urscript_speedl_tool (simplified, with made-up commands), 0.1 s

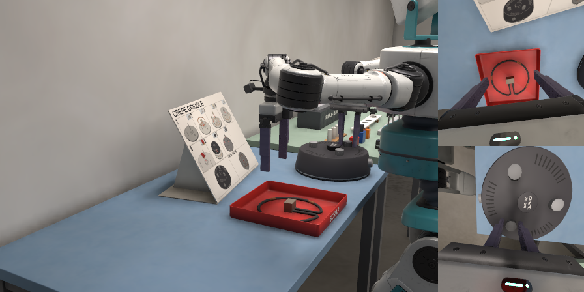R 462 410 1650, 0 100 0, -85 0 53, 39. L 154 364 1261, 0 100 0, 45 0 89, 128. Base. Camera 502, 0 25 97, 100 0 0

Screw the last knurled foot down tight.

right: speedl(in_tool([0.000, 0.000, 0.000, -0.01, -0.01, -2.19]), a=5)
right: rq_move(178)
left: speedl(in_tool([0.000, 0.000, 0.000, 0.00, 0.00, 0.00]), a=5)
left: rq_move(0)
set_base([0.000, 0.000, 0.00])
